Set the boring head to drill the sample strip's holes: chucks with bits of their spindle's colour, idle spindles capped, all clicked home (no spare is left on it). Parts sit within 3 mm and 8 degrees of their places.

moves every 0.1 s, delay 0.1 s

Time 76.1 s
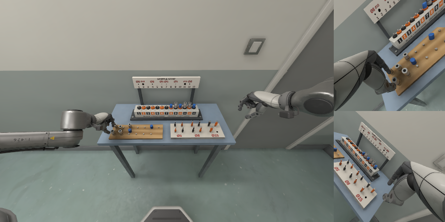C545 R589592342493598519467479592017t515528634i517573635m507547580r489544572e651527241 L417635351501600503483503402018t515473635i516425635m507453580r489457571e350550271 E500543

L501516499500501500500t501497500i500502500
L500513499t501494500i500505500
L500508499500500500500t501494500i500505500
Lt501495500i500505500
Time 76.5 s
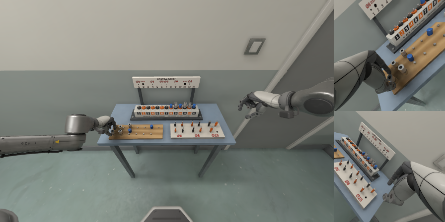C545 R589592342493598519467479592017t515528634i517573635m507547580r489544572e651527241 L418641351501600503482503402012t515469635i517428636m507453580r489457571e351554272 E500543

Lt501495500i500505500
Lt501495500i500505500
Lt500497500
Lt501496498i501505498
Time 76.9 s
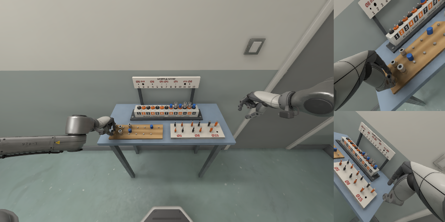C545 R589592342493598519467479592017t515528634i517573635m507547580r489544572e651527241 L417641351501600503483503402006t516465635i516432636m507453580r489457571e351555272 E500543

Lt501491497i502509497m500500497r500499497
Lt501488496i502512496r500500497
L500495499t501488497i501511497m500500496r500500497
L500488499t501488497m500500497r500500497
